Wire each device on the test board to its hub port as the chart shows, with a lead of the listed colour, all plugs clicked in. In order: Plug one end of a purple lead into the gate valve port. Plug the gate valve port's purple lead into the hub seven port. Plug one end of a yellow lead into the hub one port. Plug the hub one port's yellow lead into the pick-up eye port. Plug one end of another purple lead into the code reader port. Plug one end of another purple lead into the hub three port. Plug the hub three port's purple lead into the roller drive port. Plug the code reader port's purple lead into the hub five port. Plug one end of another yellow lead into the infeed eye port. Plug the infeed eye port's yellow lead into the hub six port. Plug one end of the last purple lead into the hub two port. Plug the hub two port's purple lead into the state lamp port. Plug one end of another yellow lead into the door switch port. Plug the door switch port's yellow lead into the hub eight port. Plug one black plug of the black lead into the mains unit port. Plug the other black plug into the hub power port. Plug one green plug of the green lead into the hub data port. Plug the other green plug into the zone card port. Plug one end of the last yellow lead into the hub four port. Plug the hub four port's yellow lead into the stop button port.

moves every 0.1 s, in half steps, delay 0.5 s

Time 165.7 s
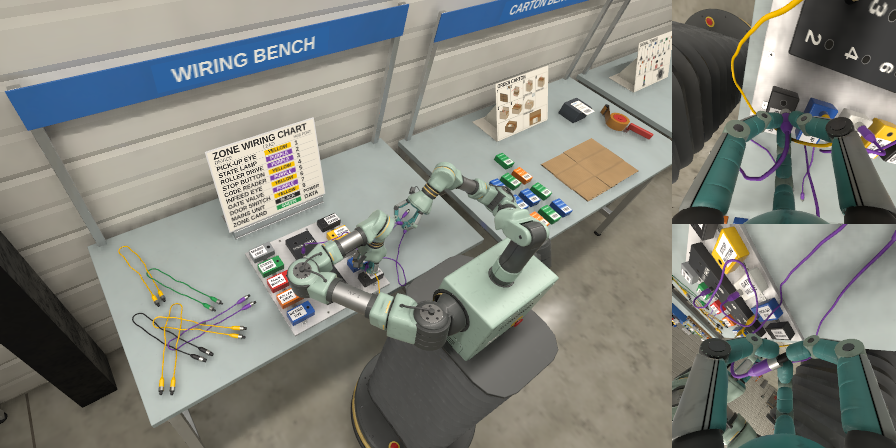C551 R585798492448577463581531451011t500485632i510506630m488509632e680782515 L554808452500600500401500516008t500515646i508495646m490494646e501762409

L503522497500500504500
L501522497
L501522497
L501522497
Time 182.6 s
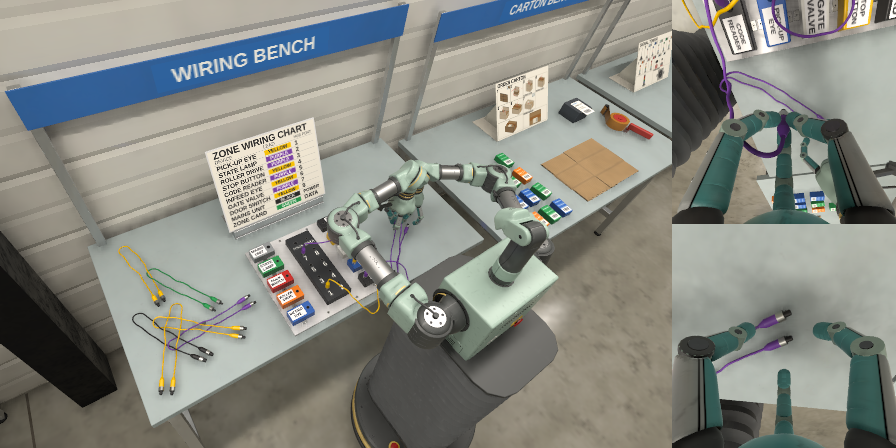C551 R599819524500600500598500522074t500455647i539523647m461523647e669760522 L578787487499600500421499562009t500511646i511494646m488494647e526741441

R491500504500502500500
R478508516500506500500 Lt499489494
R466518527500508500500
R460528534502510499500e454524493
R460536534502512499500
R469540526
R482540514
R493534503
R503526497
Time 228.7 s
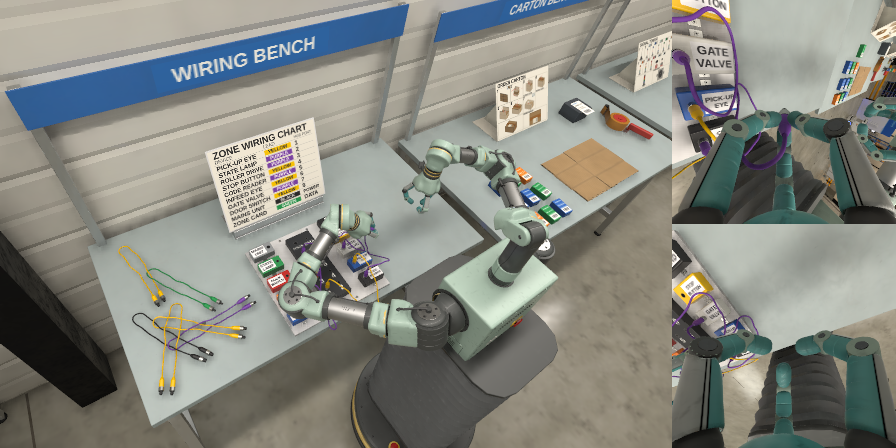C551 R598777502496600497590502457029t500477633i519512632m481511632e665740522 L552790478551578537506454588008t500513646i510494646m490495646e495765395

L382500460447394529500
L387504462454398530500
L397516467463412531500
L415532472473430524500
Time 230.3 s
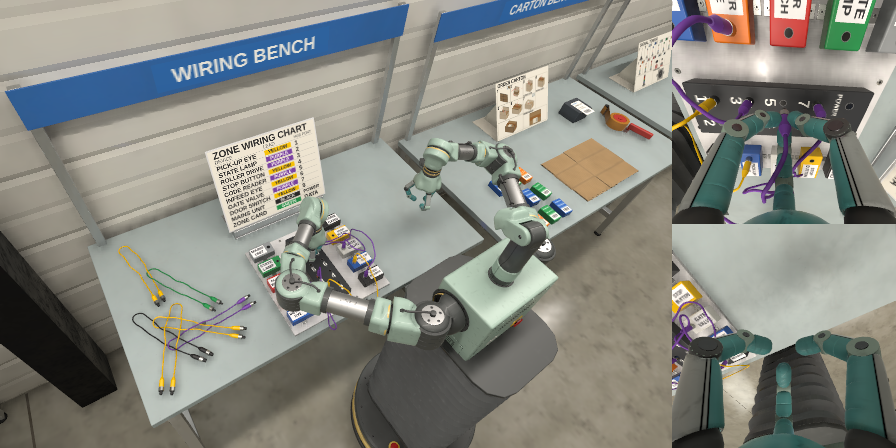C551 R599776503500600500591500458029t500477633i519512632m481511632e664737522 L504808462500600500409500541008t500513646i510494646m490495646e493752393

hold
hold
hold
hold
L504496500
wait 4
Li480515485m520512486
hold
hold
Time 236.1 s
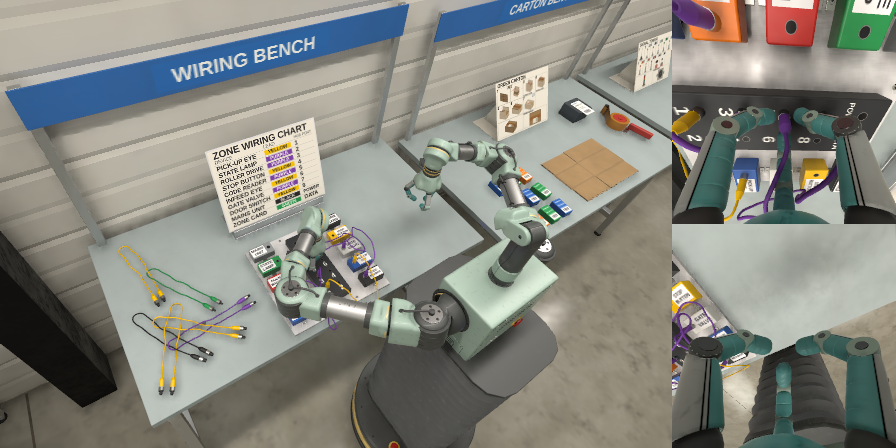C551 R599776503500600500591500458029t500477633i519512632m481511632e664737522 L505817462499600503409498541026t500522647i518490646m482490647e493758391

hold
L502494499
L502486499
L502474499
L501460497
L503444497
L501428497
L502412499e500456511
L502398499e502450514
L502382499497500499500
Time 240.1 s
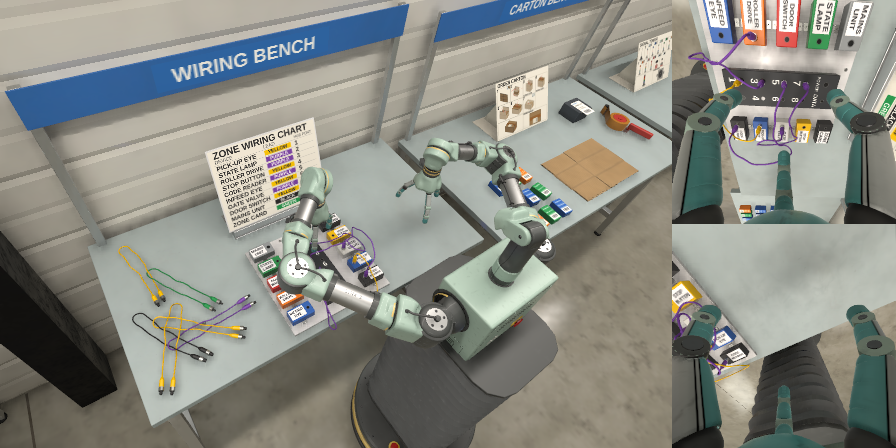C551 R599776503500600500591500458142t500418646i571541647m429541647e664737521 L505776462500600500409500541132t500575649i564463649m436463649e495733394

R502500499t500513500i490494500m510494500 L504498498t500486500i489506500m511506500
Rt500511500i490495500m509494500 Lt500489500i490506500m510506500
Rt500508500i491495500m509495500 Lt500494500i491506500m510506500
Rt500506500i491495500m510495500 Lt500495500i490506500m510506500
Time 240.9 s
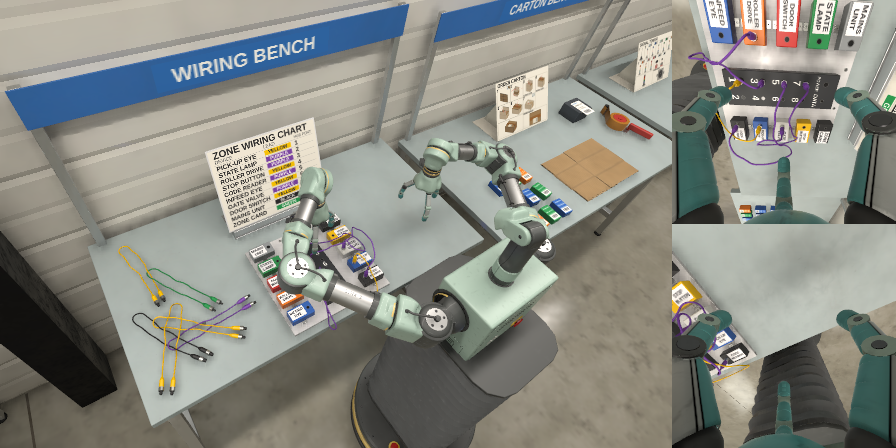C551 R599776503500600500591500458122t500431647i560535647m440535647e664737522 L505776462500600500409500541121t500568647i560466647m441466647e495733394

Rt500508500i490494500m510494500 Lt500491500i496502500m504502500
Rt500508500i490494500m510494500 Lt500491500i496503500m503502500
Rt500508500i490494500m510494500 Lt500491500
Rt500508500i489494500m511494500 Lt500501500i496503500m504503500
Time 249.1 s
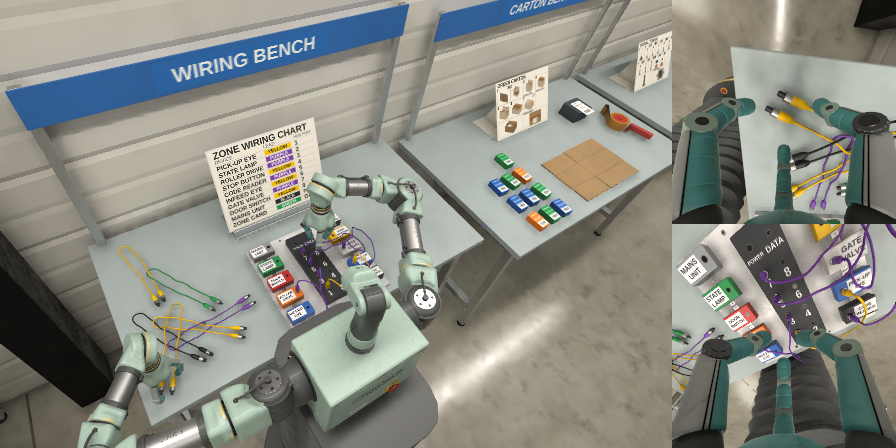C551 R509776457500600500589500454033t500475646i521512646m479512646e574738473 L400821352500600500406500535073t500545647i539478647m461478647e403750282

L508522503
L518512506
L525504509
L530500509
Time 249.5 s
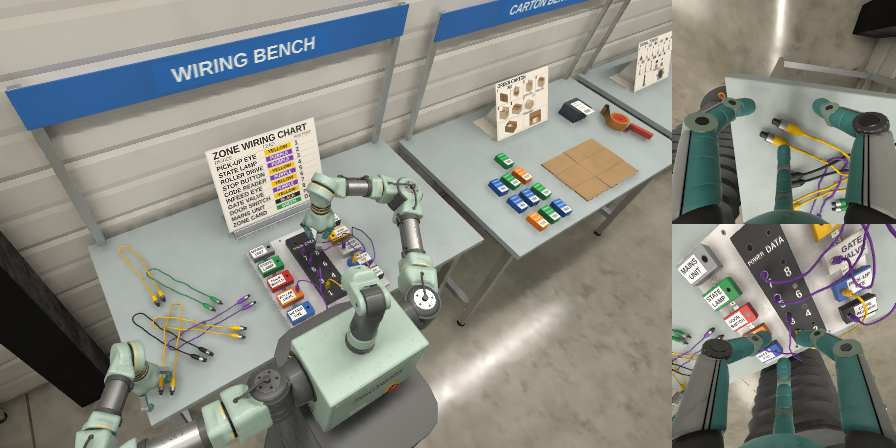C551 R509776457500600500589500454033t500475646i521512646m479512646e574738473 L393826349500600500406500534073t500545647i539478647m461478647e404750281

L528498510
L520496507
L512496504
hold
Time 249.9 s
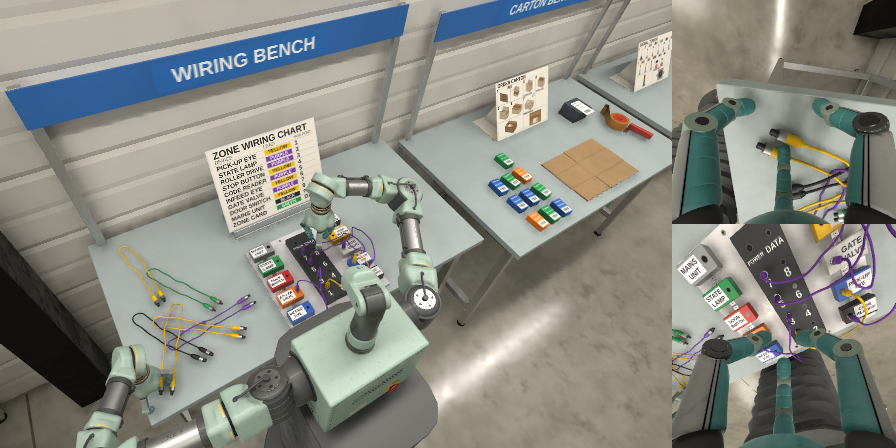C551 R509776457500600500589500454033t500475646i521512646m479512646e574738473 L394830349500600500406500534073t500545647i539478647m461478647e404751282

hold
hold
Lt500493493i493504491m507504491
L502498499t500489489i490506486m510506486
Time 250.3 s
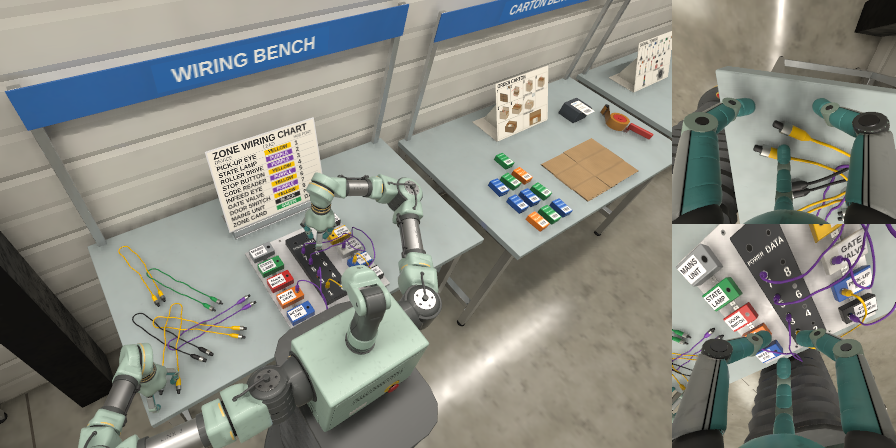C551 R509776457500600500589500454033t500475646i521512646m479512646e574738473 L397831351500600500406500534073t500545647i539478647m461478647e403751283

Lt500488487i490506487m510506487
Lt500490491i491506493m509505493
Lt500493496i491505498m509505498
Li495502500m505503500
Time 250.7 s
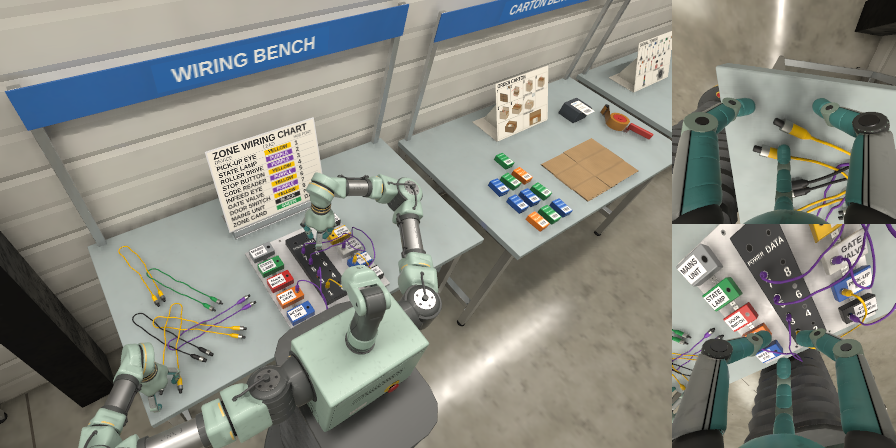C551 R509776457500600500589500454033t500475646i521512646m479512646e574738473 L398831351500600500406500534073t500545647i539478647m462478647e403751283

Lt500497500i496502500m504502500
Lt500498501i499500500m501500500
Lt500500499i494504498m506503498
Lt500497500i499501500m501501500
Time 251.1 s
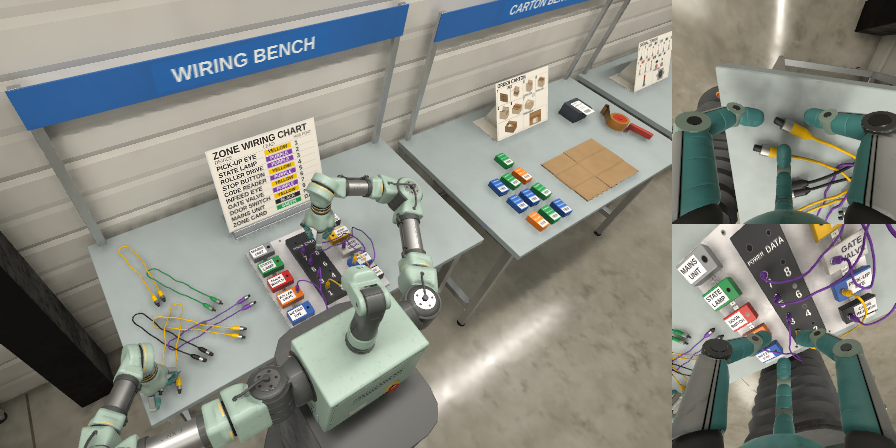C551 R509776457500600500589500454033t500475646i521512646m479512646e574738473 L398831351500600500406500534046t500531634i527485633m473485633e403751283

Lt500496498i496503498m504503498
L504498500t500497500i502499501m498499501
hold
L504500500
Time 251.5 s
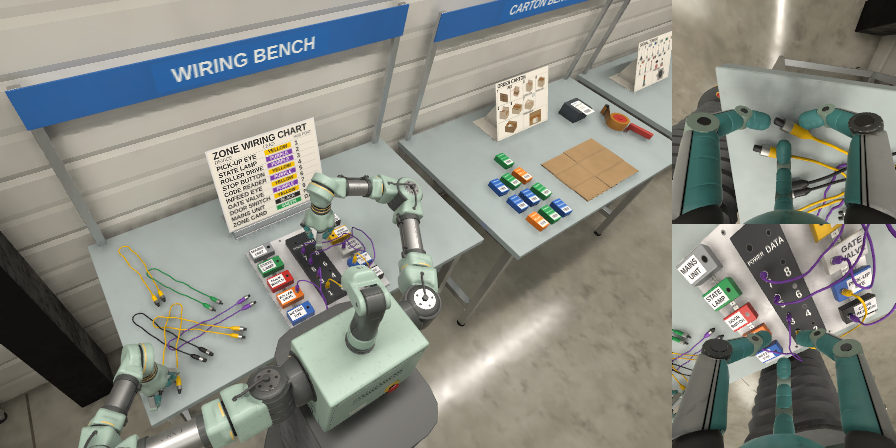C551 R509776457500600500589500454033t500475646i521512646m479512646e574738473 L398831351500600500406500534033t500526633i521488633m479488633e403751283

L502500499
hold
hold
L502500499
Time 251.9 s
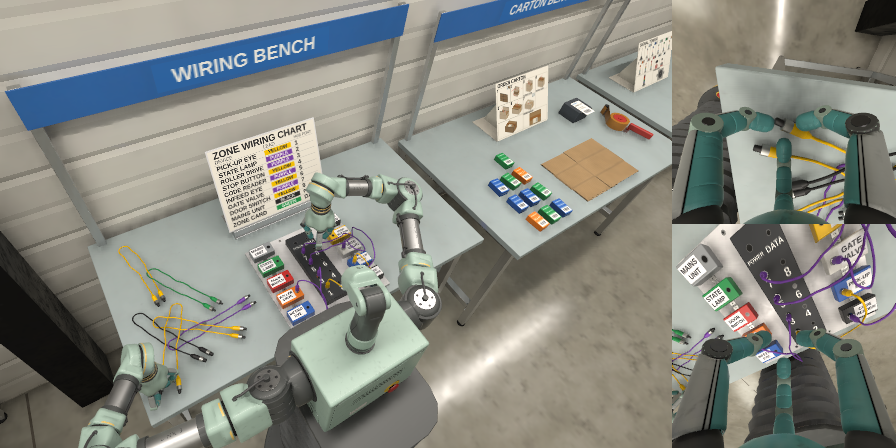C551 R509776457500600500589500454033t500475646i521512646m479512646e574738473 L398831351500600500406500534026t500523632i518490632m482490632e403751283

hold
hold
L504500498
L504502498
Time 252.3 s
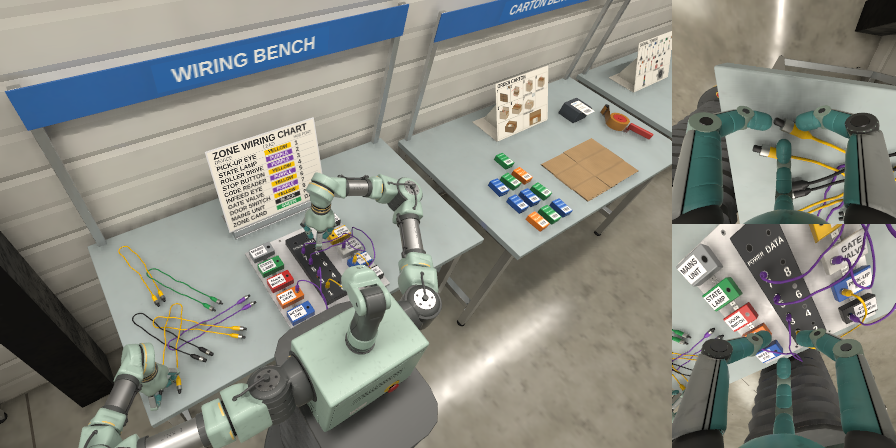C551 R509776457500600500589500454033t500475646i521512646m479512646e574738473 L398831351500600500406500534030t500523632i520489633m480488633e403751283

L504506498
L504510500
L504512500
L504510500
hold
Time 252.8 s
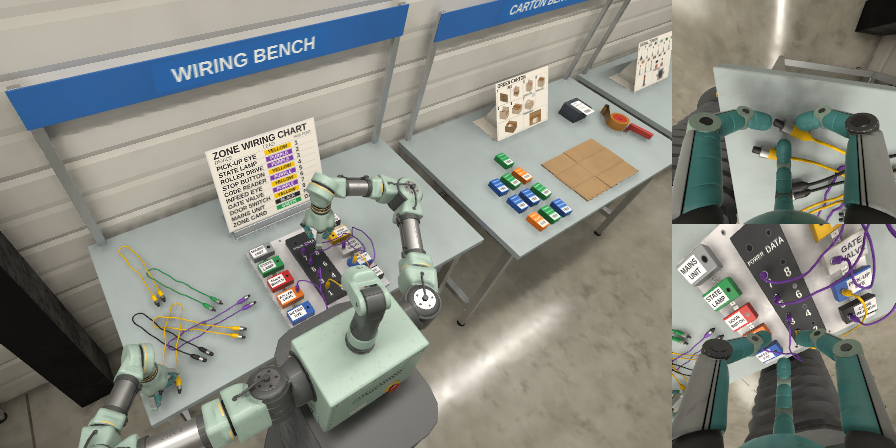C551 R509776457500600500589500454033t500475646i521512646m479512646e574738473 L398831351500600500406500534030t500523632i520489633m480488633e403752283

hold
hold
Lt500496500i496502500m504502500
Lt500495500m504503500
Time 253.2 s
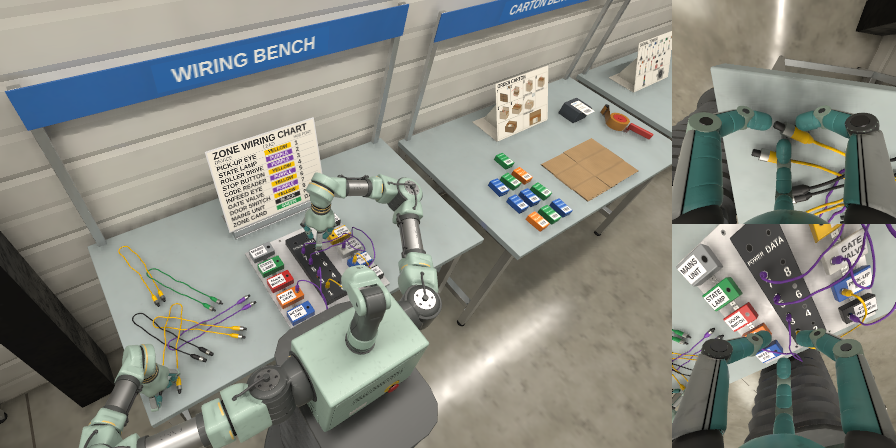C551 R509776457500600500589500454033t500475646i521512646m479512646e574738473 L398834351500600500406500534030t500523632i520489633m480488633e403752284

Li495503500m504503500
L502498499t500496500i496502500m504502500
Lt500500499i498501498m502501498
Lt500497498i494503496m506503496
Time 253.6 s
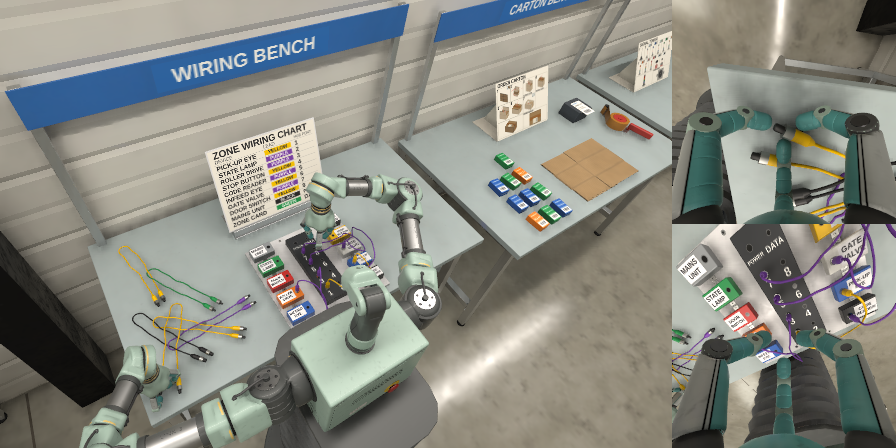C551 R509776457500600500589500454033t500475646i521512646m479512646e574738473 L398834351500600500406500534030t500523632i520489633m480488633e403752284

Lt500495496i491505493m509506493
Lm508505495
Lt500494497i493504496m508505495
Li495503498
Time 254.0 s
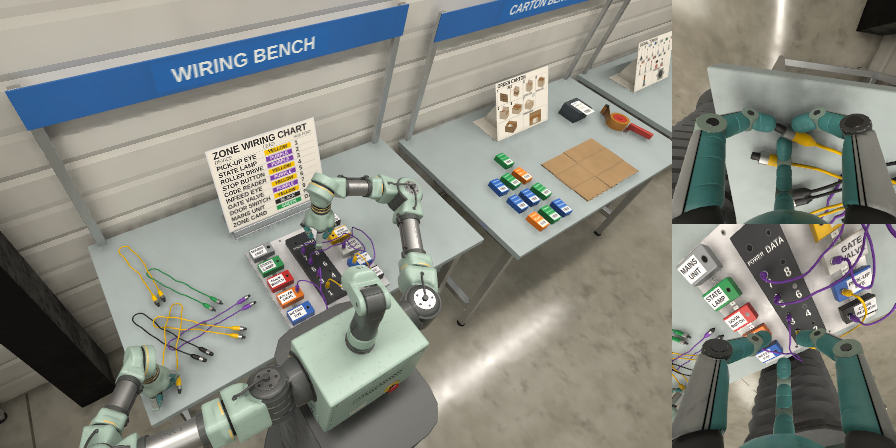C551 R509776457500600500589500454033t500475646i521512646m479512646e574738473 L398834351500600500406500534020t500518632i516491633m484491633e403752284

Lm507506496
hold
L504496498t500495497m506506496
L504488498t500496498i496502498m504505497
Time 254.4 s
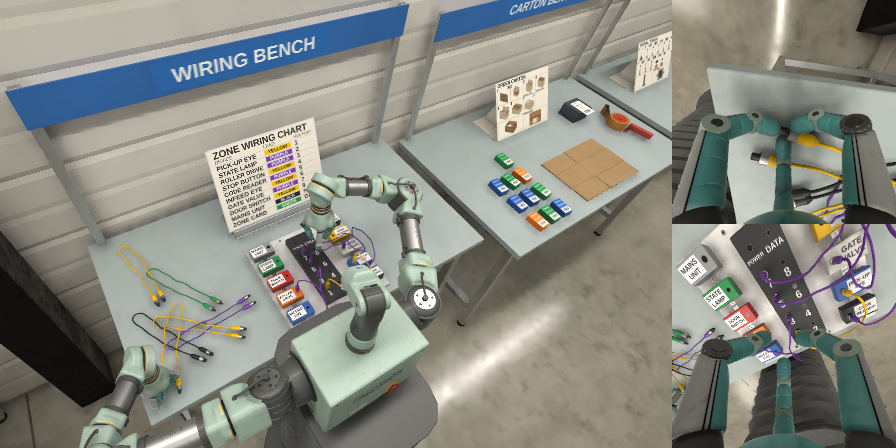C551 R509776457500600500589500454033t500475646i521512646m479512646e574738473 L398834351500600500406500534013t500516631i511493630m488492631e403752284

L504478498t500497498i497501499
L503460501i498501499m503504497
L503450501t500496498m504505497
L503452501t500493496i493504496m508507494
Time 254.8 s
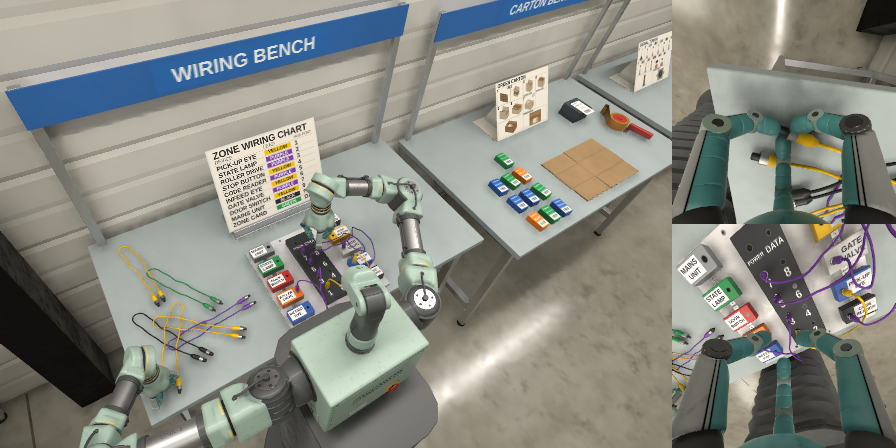C551 R509776457500600500589500454033t500475646i521512646m479512646e574738473 L398834351500600500406500534013t500516631i512494631m488492631e403752284

L502462499t500492495i492505495m509508493
L502476499
Li493504495m510508492
Lt500491494
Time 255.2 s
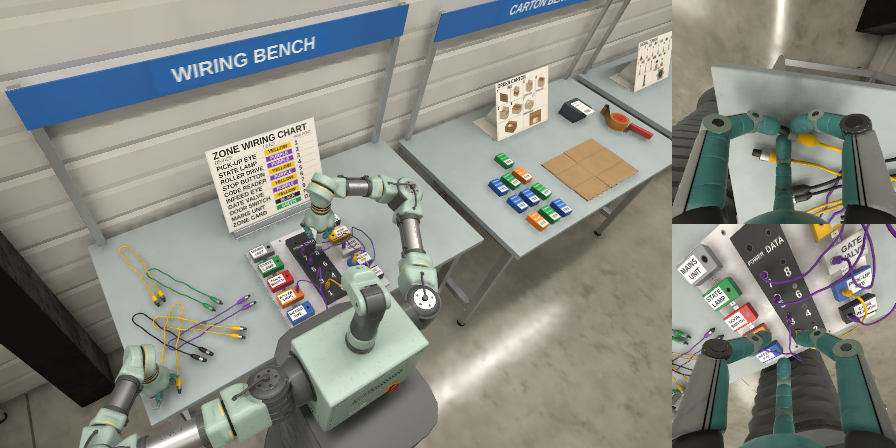C551 R509776457500600500589500454033t500475646i521512646m479512646e574738473 L398831351500600500406500534014t500517632i512493631m487492631e403751283

Li493504495
L504496498m510509491
hold
Lt500490494i492504495m511509491
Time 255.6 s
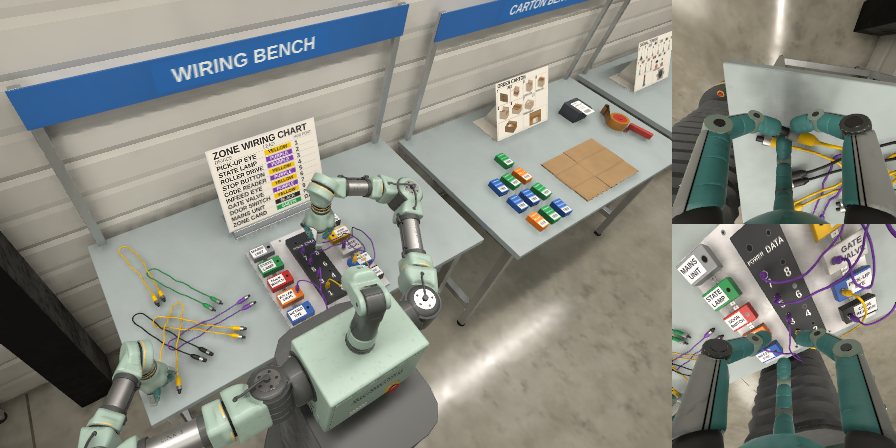C551 R509776457500600500589500454033t500475646i521512646m479512646e574738473 L398826351500600500406500534013t500516632i511494631m487493631e404750282

hold
hold
L503490503501500497500m511510490
L504480509504500494500
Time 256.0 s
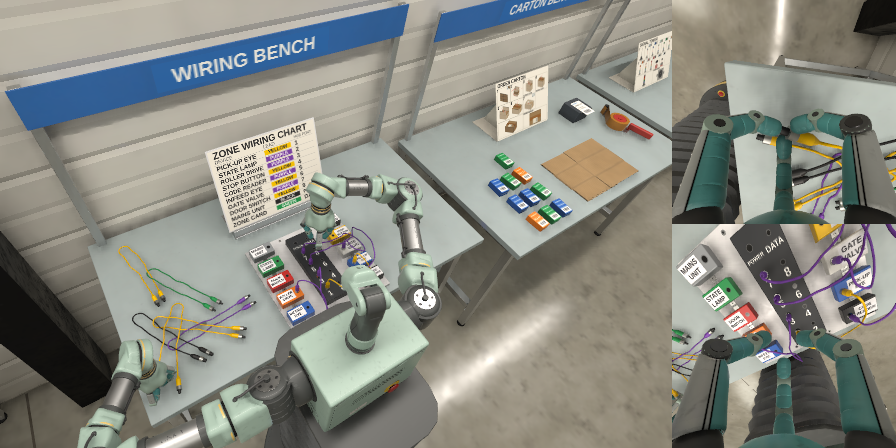C551 R509776457500600500589500454033t500475646i521512646m479512646e574738473 L398826351500600500406500534013t500516632i510494630m487493631e404750282

L508456525512500486500
L514430540521500478500
L518406553529500471500
L520390563535500464500
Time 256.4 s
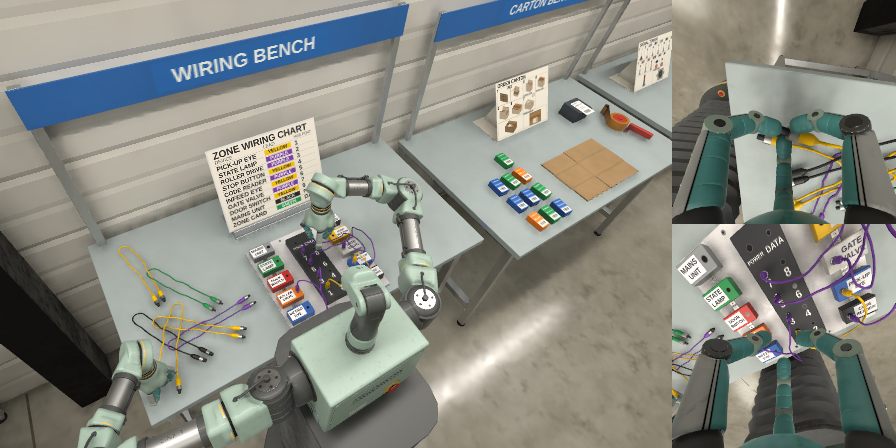C551 R509776457500600500589500454033t500475646i521512646m479512646e574738473 L398825351500600500406500534012t500516632i510494630m487493631e404750282

L521382567538500461500
L520378570539500458500
L521376571539500458500t500490493i494505496m511511490
L521376571539500458500
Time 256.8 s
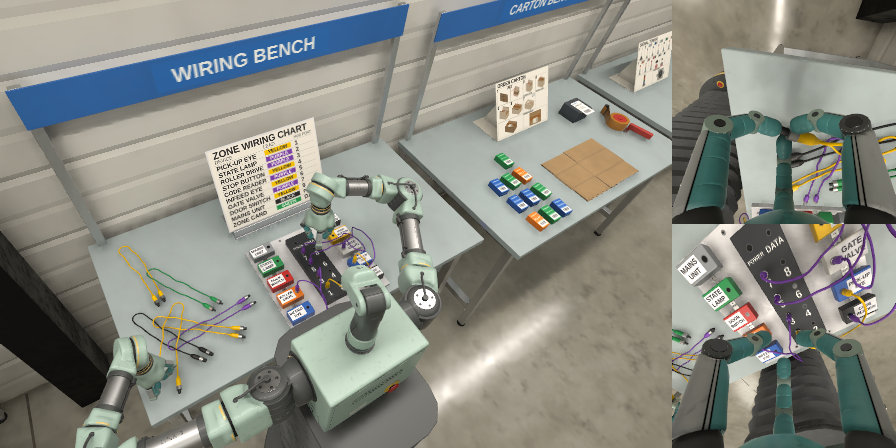C551 R509776457500600500589500454033t500475646i521512646m479512646e574738473 L399819355507600507406504534012t500516632i510494630m487493631e404750282

L523378571540500460500
L522378569540500460500
L522374562540500460500
Re497500499 L519372555540500460500e489492526
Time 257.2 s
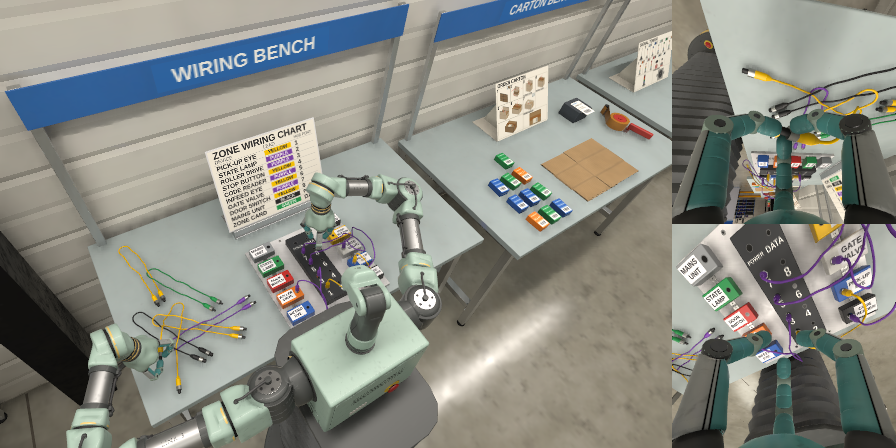C551 R509776457500600500589500454033t500475646i521512646m479512646e574738473 L402802366527593525408517536012t500516632i510494630m487493631e404748282

L517368547537500459500
L515366541537500459500i494504497
L513364538539500458500
L513364538540500460500
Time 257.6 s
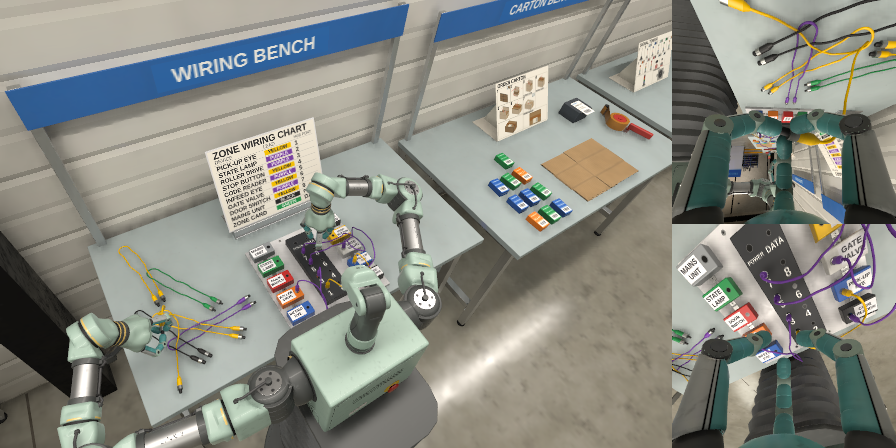C551 R509776457500600500589500454033t500475646i521512646m479512646e574738473 L406781378547576545414530541012t500516632i510495630m487493631e402748286

L513366536540500460500
L513366536538500461500
L512374530533500465500
L510382524525500472500
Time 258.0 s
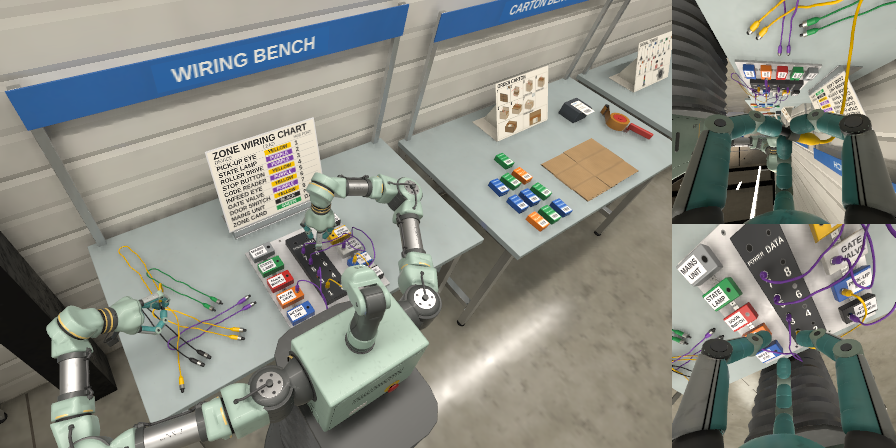C551 R509776457500600500589500454033t500475646i521512646m479512646e574738473 L409760386562554558421539548012t500516632i510494631m487493631e400746289

L508396514518500482500
L508406508e493482529
L505412502i495504497m511511489
L506416500
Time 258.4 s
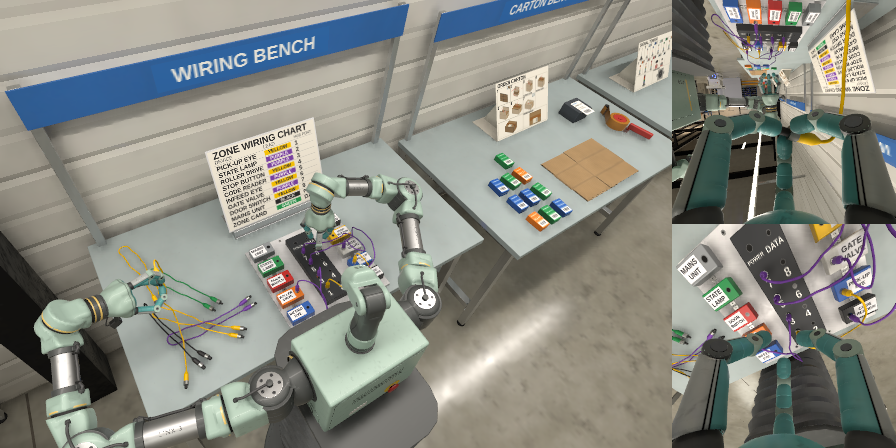C551 R509776457500600500589500454033t500475646i521512646m479512646e574738473 L410740392570528566430544556012t500516632i510494631m487493631e399746293

L504418498
L504420498
L504418500
L504418500
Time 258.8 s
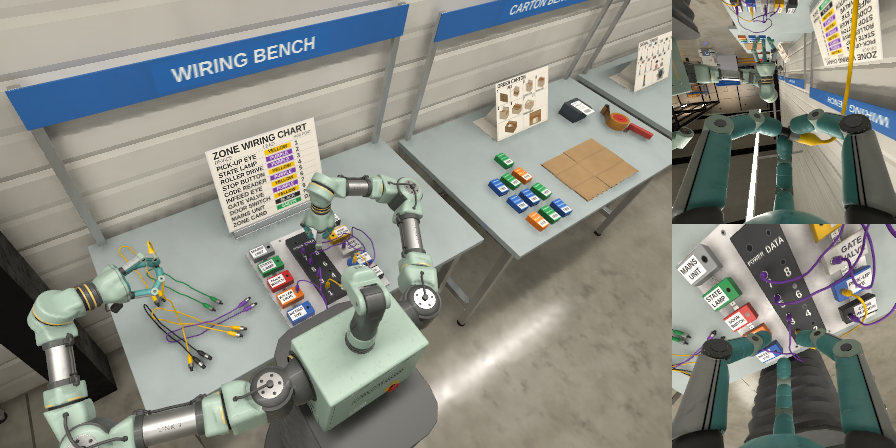C551 R509776457500600500589500454033t500475646i521512646m479512646e574738473 L411726394572518567433545559012t500516632i510494631m487493631e398745296

L504418500
L504420498
L504426498i497504497m512511489
L506436498
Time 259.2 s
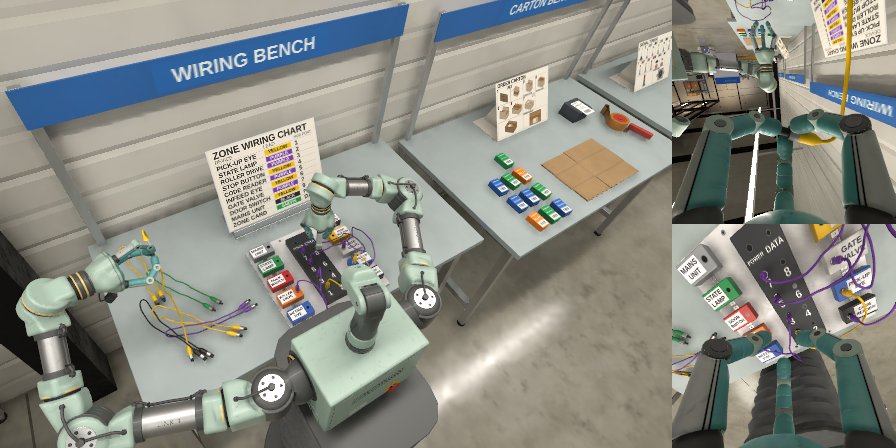C551 R509776457500600500589500454033t500475646i521512646m479512646e574738473 L411712394572517567433545560012t500516632i510494631m487494631e397740302

L506454498
L504472500
L504484498
hold
